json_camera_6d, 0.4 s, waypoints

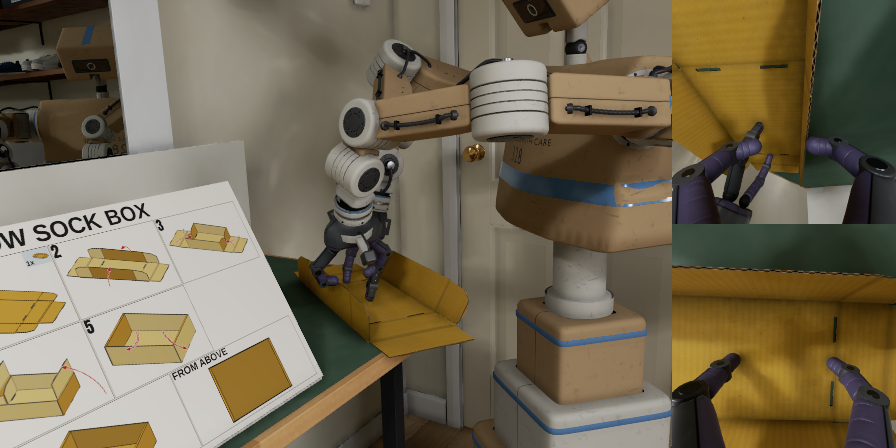R 42 116 1168, -18 97 13, -34 -19 92, 100, tips 0 -59 146, 0 58 147. L 25 97 1047, -1 76 65, -94 21 -26, 44, tips 0 30 129, 0 -31 131. Base. Camera 379, -6 -98 -21
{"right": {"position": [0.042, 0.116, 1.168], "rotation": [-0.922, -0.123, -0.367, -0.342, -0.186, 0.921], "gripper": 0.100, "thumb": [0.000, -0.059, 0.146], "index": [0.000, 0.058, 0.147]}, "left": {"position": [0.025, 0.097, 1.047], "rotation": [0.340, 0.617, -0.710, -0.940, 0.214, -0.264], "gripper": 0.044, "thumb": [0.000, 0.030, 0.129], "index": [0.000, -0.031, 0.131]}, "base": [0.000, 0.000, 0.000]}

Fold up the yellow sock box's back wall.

{"right": {"position": [0.044, 0.125, 1.170], "rotation": [-0.921, -0.115, -0.372, -0.350, -0.174, 0.920], "gripper": 0.085, "thumb": [0.000, -0.057, 0.147], "index": [0.000, 0.056, 0.147]}, "left": {"position": [0.046, 0.109, 1.056], "rotation": [0.336, 0.618, -0.711, -0.942, 0.219, -0.255], "gripper": 0.042, "thumb": [0.000, 0.029, 0.130], "index": [0.000, -0.031, 0.131]}, "base": [0.000, 0.000, 0.000]}
